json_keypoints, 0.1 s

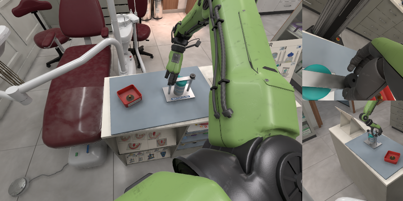R 475 -380 147, 11 6 -99, -70 71 -3, 34, tips 15 22 124, 23 71 126, 7 72 125, -10 41 66. Base. Camera 113 -38 633, 50 -30 -81, -52 -86 0
{"arm": {"points": [462.1, -387.6, 265.5, 494.2, -399.3, 147.3, 456.1, -360.4, 145.7], "thumb": [14.5, 22.2, 124.1], "index": [23.3, 71.3, 125.6], "middle": [6.8, 72.1, 125.0], "ring": [-9.7, 40.6, 65.9]}, "base": [0.0, 0.0, 0.000]}

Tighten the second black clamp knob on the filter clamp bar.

{"arm": {"points": [464.4, -388.2, 269.3, 496.5, -399.8, 151.1, 458.3, -360.7, 149.5], "thumb": [14.6, 22.1, 124.1], "index": [23.2, 71.2, 125.6], "middle": [6.7, 72.7, 125.0], "ring": [-9.7, 40.6, 66.0]}}
